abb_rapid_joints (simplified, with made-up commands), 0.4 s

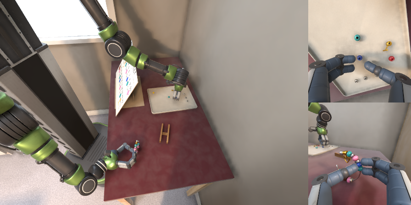R joints 14 5 36 87 -87 -59, 473 -94 58, 80 60 4, 58 -79 19, 5, tips 0 -11 128, 12 11 130, -12 11 130. L joints 8 21 52 -41 -73 -84, 561 360 22, 0 -1 -100, -4 100 -1, 18, tips 0 18 129, 12 -17 130, -12 -17 131. Torso joints 755. Base. Camera 625 -303 732, -20 61 -77, 94 35 2
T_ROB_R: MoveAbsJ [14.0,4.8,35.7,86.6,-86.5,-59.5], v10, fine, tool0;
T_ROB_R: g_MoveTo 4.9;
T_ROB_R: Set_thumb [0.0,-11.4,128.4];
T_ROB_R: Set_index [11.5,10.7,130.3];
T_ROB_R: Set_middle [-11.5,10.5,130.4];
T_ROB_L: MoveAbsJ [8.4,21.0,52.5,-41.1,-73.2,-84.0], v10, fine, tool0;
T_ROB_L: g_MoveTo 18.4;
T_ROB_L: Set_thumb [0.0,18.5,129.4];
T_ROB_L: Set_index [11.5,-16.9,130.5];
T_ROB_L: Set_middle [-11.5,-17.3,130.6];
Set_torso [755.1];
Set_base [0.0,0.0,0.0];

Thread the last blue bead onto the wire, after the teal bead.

T_ROB_R: g_MoveTo 0.0;
T_ROB_R: Set_thumb [0.0,-8.1,126.9];
T_ROB_R: Set_index [11.5,5.6,127.2];
T_ROB_R: Set_middle [-11.5,7.5,129.2];
T_ROB_L: MoveAbsJ [8.9,22.8,46.6,-40.6,-69.6,-81.9], v60, fine, tool0;
T_ROB_L: g_MoveTo 18.9;
T_ROB_L: Set_thumb [0.0,18.0,129.4];
T_ROB_L: Set_index [11.5,-16.8,130.5];
T_ROB_L: Set_middle [-11.5,-17.1,130.2];
Set_base [0.0,0.1,0.0];
